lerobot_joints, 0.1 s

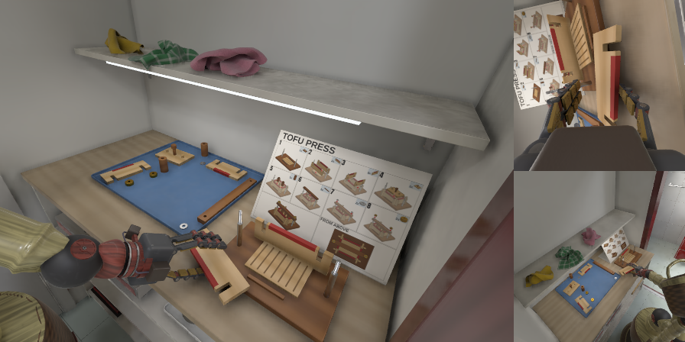R joints 38 -51 78 102 96 23 -23, 505 -235 53, 83 -15 -54, -54 9 -84, 79. Torso joints 19. Base. Camera 278 -572 554, 64 56 -52, 69 -72 6
{"j1.pos": 38.4, "j2.pos": -51.0, "j3.pos": 77.9, "j4.pos": 101.8, "j5.pos": 95.7, "j6.pos": 23.5, "j7.pos": -22.9, "grip.pos": 60, "t1.pos": 18.8, "forward.pos": 0.0, "left.pos": 0.0, "turn_left.pos": 0.0}

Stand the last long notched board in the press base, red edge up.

{"j1.pos": 38.5, "j2.pos": -50.9, "j3.pos": 77.4, "j4.pos": 101.9, "j5.pos": 95.4, "j6.pos": 23.5, "j7.pos": -22.6, "grip.pos": 30, "t1.pos": 18.9, "forward.pos": 0.1, "left.pos": 0.0, "turn_left.pos": 0.0}
